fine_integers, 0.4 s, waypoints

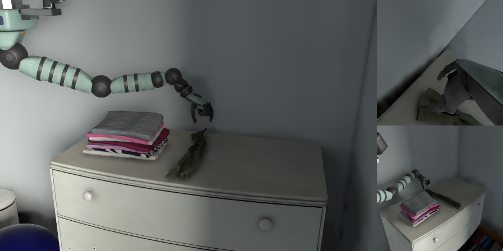R 758 254 926, 10 -2 -100, 99 12 10, 35, tips 15 12 125, 24 81 126, 5 44 74, -11 40 66, -27 37 59. Base. Camera 1130 -1313 1447, -26 91 -32, 96 27 1
75792,25373,92605,20254,22877,802,3525,1496,1200,12462,2355,8078,12563,500,4373,7429,-1129,3996,6606,-2697,3725,5929,0,0,0

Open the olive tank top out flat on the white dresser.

75598,19910,96742,20622,22406,1437,3458,1503,1168,12461,2360,7980,12563,500,4374,7440,-1133,3996,6616,-2725,3770,5878,4,1,1
